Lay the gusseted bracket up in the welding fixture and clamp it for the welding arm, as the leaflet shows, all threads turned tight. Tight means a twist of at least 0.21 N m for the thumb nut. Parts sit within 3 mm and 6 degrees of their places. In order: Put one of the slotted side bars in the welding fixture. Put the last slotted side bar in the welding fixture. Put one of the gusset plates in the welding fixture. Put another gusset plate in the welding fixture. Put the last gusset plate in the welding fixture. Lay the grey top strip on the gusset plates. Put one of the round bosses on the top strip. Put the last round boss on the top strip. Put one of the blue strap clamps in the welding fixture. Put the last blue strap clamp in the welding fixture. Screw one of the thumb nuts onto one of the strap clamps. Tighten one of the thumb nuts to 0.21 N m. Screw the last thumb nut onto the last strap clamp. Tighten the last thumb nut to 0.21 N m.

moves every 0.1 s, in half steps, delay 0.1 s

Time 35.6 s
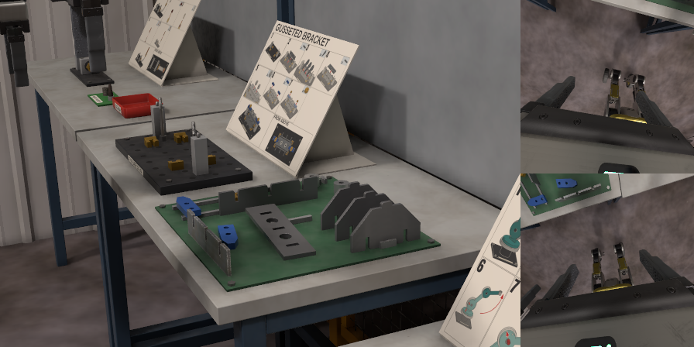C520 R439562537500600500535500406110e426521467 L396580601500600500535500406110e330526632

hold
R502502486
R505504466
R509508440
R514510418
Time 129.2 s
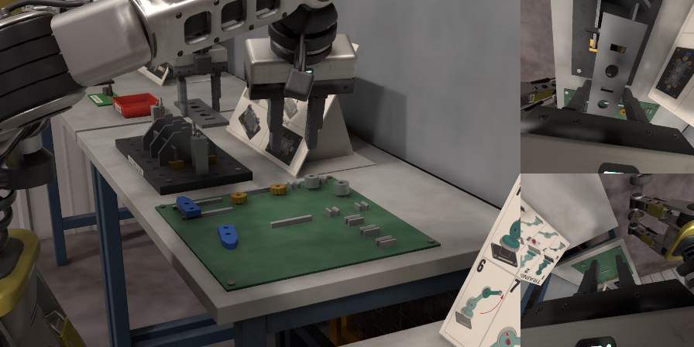C520 R506577479493592540401499484030e449542422 L464614673500600501593500536056e391561668

L456492591
L459500590500498500500
L460518586498498499500
L465536577
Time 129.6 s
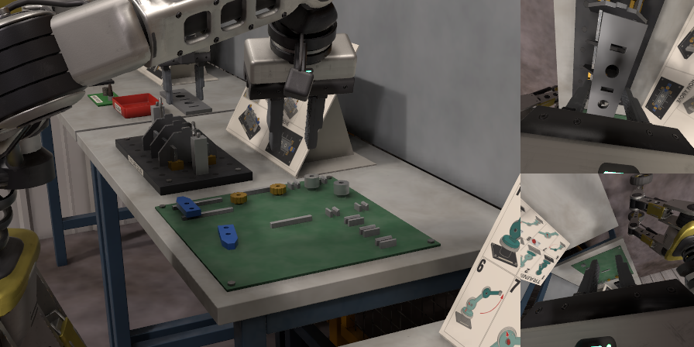C520 R506577479493592540401499484030e449541422 L455613691500600501593500537056e388559667

L478542550
L491540520
L499528504
L501514498
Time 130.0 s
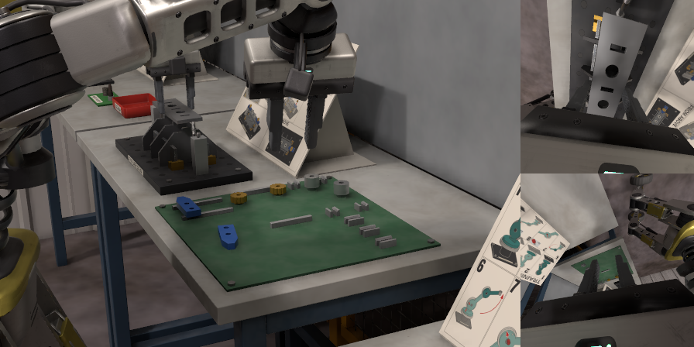C520 R506577479493592540401499484030e449541422 L450624703500600500593500537056e388559667

L501502498
hold
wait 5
L500498500
L500500500
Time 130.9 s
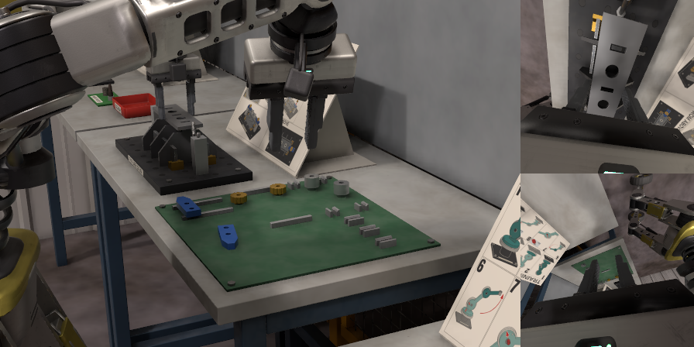C520 R506577479493592540401499484030e449541422 L450625703500600500593500537056e388559667

L499502497
L499502497
L500502500
L500504500
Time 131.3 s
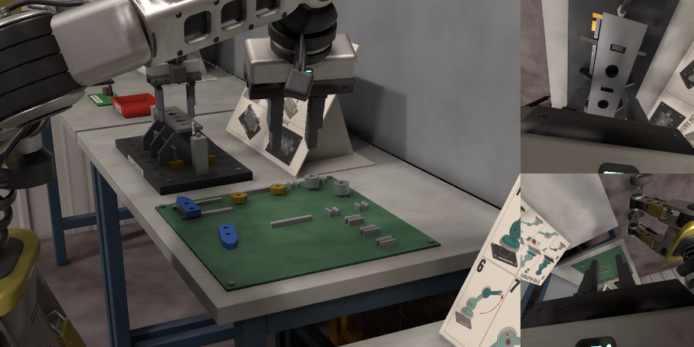C520 R506577479493592540401499484030e449541422 L450627703500600500593500537056e389559667

L500504500
L501502498
L501500498
hold
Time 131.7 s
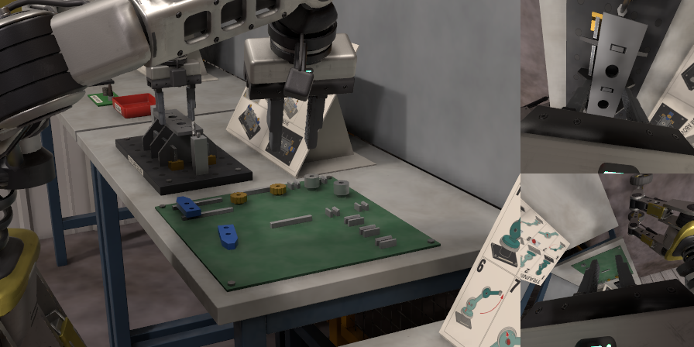C520 R506577479493592540401499484030e449541422 L450628703500600500593500537056e389559667

L500498500
hold
hold
L500502500500500500512
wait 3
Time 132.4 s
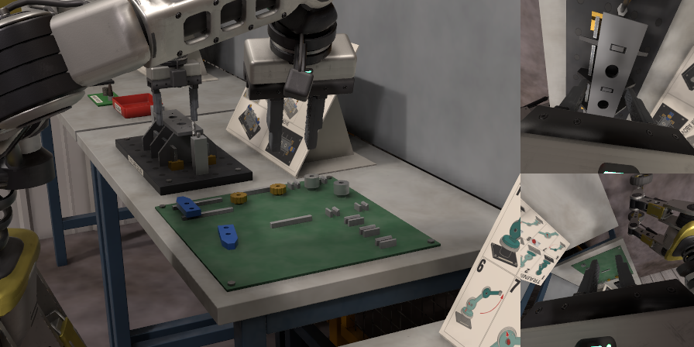C520 R506577479493592540401499484030e449541422 L450628703500600500593500537068e389559667

L501488498
L501466498e492504498
L515448486e498506499
L540444467
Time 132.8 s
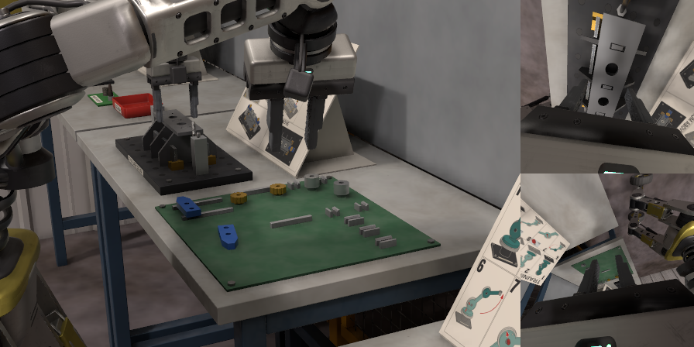C520 R506577479493592540401499484030e449542422 L451623703500600500593500537068e388560667

L564458451
L575482442
L579502437
L580512435
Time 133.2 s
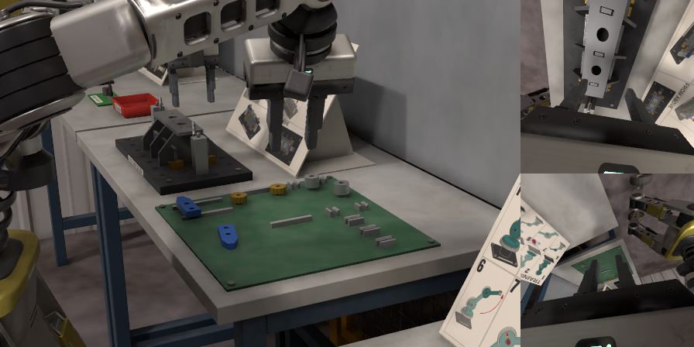C520 R506577479493592540401499484030e449542422 L463616693500600500593500537068e395562669

L581516436
L581520438
L579522437
L579520437
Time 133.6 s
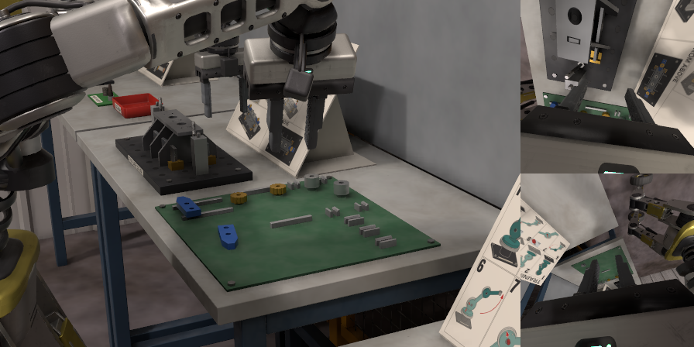C520 R506577479493592540401499484030e449542422 L483620677500600500593500537068e413568670

L579518437e576518491
L580520435e578514485
L581520436e580514479
L579520437
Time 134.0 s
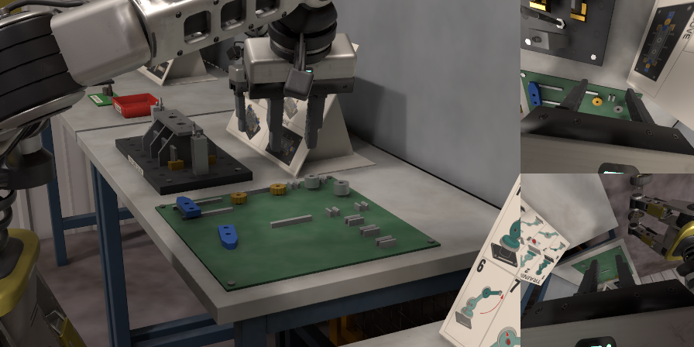C520 R506577479493592540401499484030e449541422 L498624664500600500593500537068e427571668

L578524439
L576532440
L560540452
L534544471
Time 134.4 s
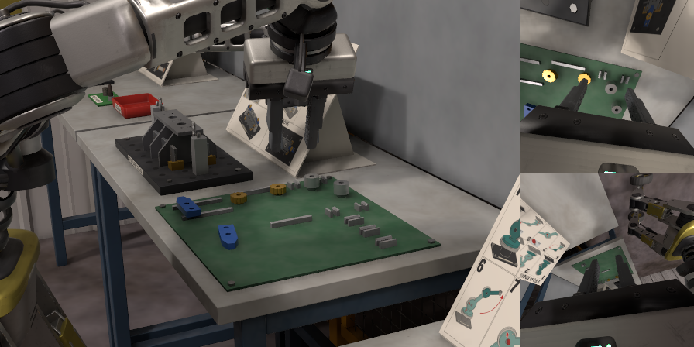C520 R506577479493592540401499484030e449542422 L518631649499600500593501537068e448576659

L514536488
L505522497
L500512500
L500504500
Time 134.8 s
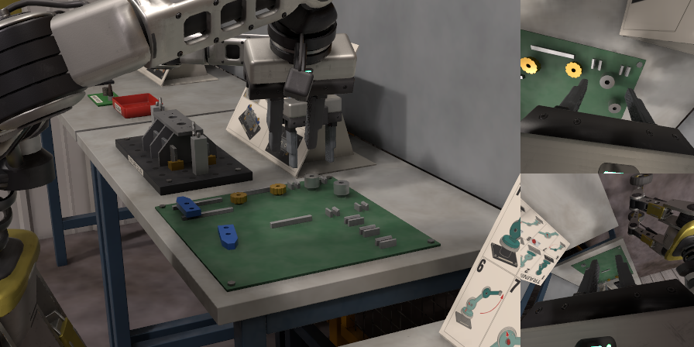C520 R506577479493592540401499484030e449542422 L521638647500600500593500537068e450578657

hold
hold
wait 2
L500514500500498500477
L500528500
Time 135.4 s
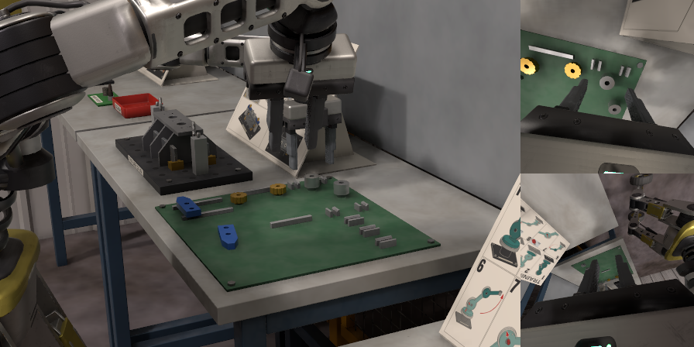C520 R506577479493592540401499484030e449542422 L521638647500600500593500537068e450578657

L500536500500500500500
L500534500
L500526500
L500516500
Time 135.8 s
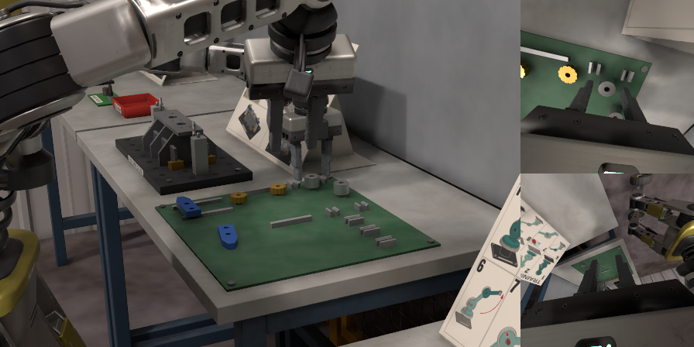C520 R506577479493592540401499484030e449542422 L521646647500600500593500538045e450581657

L500508500
hold
hold
hold
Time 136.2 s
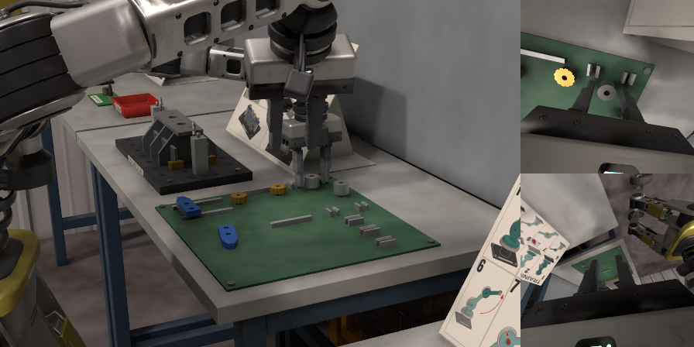C520 R506577479493592540401499484030e449542422 L521647647500600500593500538045e450582656

L500500500500500500460
L500500500500500500460
L500500500500500500460
L500500500500500500490
L500500500500500500490
L500500500500500500490
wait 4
L497478501
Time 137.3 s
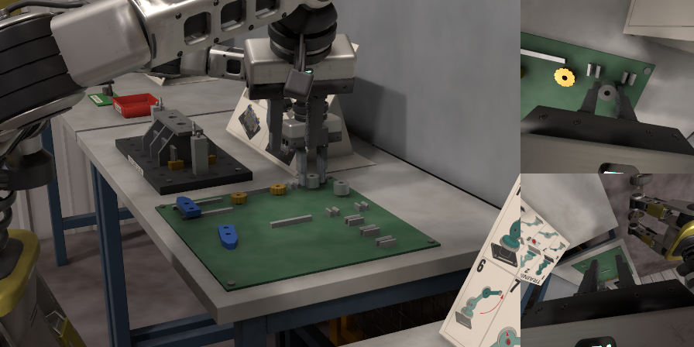C520 R506577479493592540401499484030e449542422 L521647647500600500593500538029e450582656

L492456504
L467446517
L440450531
L423458543
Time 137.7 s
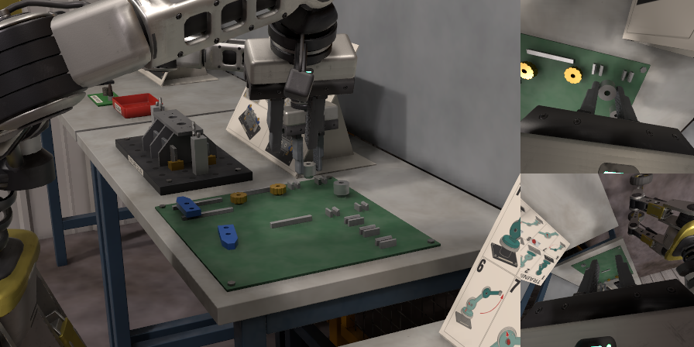C520 R506577479493592540401499484030e449542422 L516638649500600500593500538029e442577662

L418470552
L419474556
L424472560
L425472564
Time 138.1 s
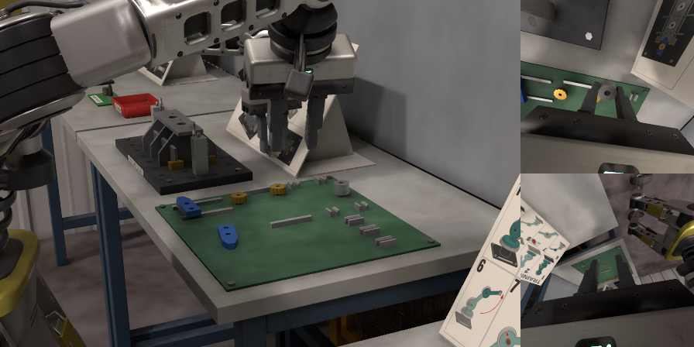C520 R506577479493592540401499484030e449542422 L498631661500600500593500538029e424572669

L426474567
L428472567
L430470568
L432470568
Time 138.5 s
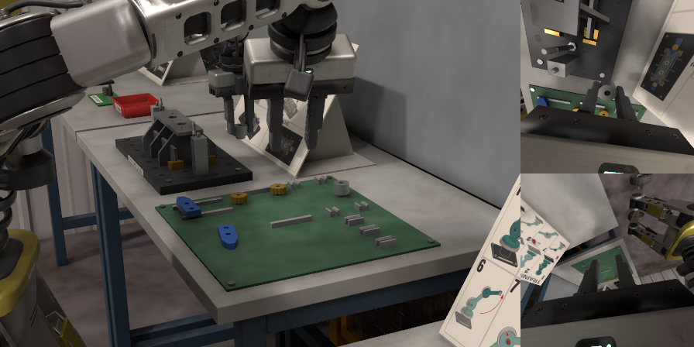C520 R506577479493592540401499484030e449542422 L484626674500600500593500538029e412567670

L432472568
L430472568
L430472568
L431472570
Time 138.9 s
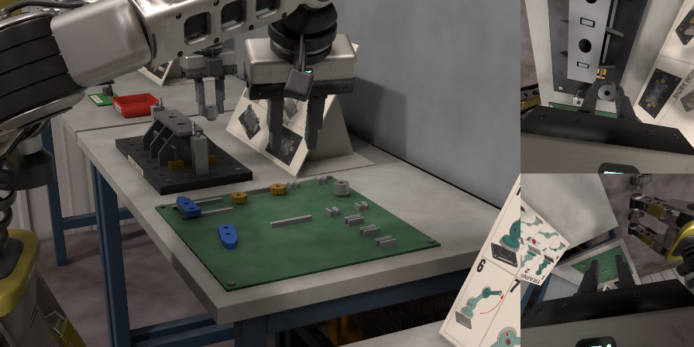C520 R506577479493592540401499484030e449542422 L466619691500600500593500538029e396561669

L431476570
L432492568
L436508563e478500495
L457526543
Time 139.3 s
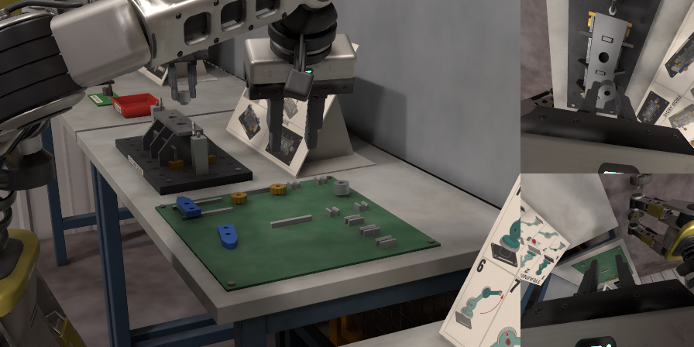C520 R506577479493592540401499484030e449542422 L451615706500600500593500538029e390560668

L481536519
L494528504
L499514502
L500506500
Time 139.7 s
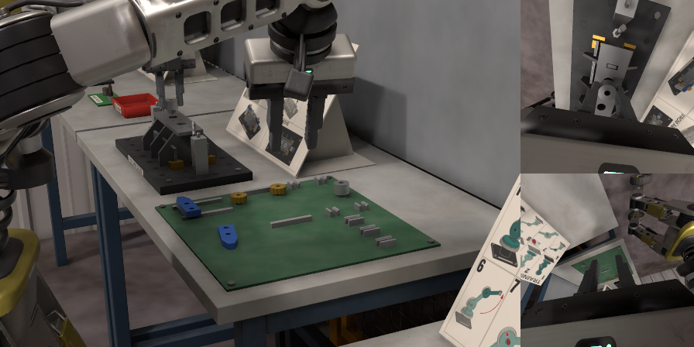C520 R506577479493592540401499484030e449542422 L447622711500600500593500538029e389560667

hold
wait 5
L500500500
L500502500
L500506500
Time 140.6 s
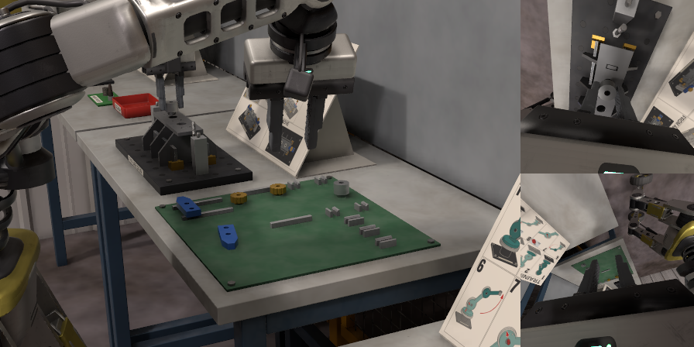C520 R506577479493592540401499484030e449542422 L447622711500600500593500538029e389560667

L502508501
L502508501
L500508500
L498510499
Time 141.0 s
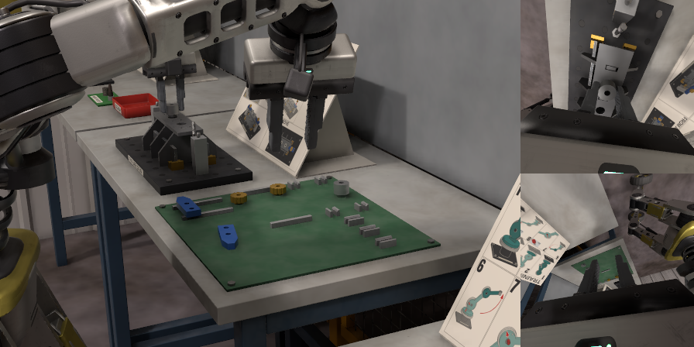C520 R506577479493592540401499484030e449541422 L447624711500600500593500538029e390560668

L500510500
L500506500
hold
hold
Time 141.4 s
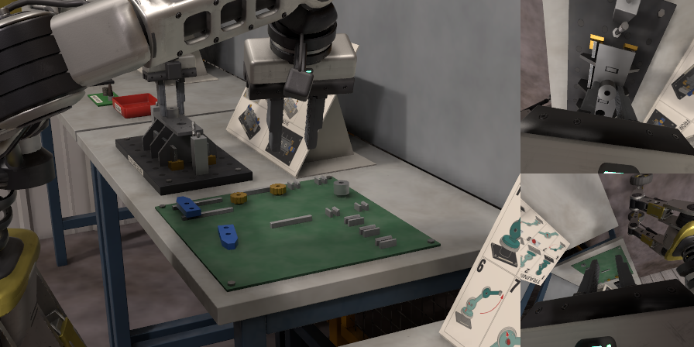C520 R506577479493592540401499484030e449541422 L447626711500600500593500538029e390560668

L500502500500500500516
hold
hold
hold
L500488500
